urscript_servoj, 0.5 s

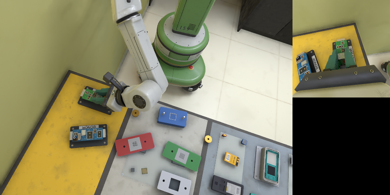R joints 68 98 -125 112 55 -96 -31, 744 -371 910, -10 -75 -65, -99 14 0, 24. Torso joints 395. Base. Camera 1005 -219 1591, -40 3 -92, -17 98 11
servoj([1.1879, 1.7094, -2.1844, 1.9634, 0.9656, -1.6810, -0.5329])
rq_move(189)
set_torso([0.395])
set_base([0.000, 0.000, 0.0000])

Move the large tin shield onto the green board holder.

servoj([1.1794, 1.6769, -2.2091, 1.9408, 0.9377, -1.6713, -0.5227])
rq_move(255)
set_base([0.000, 0.000, 0.0002])
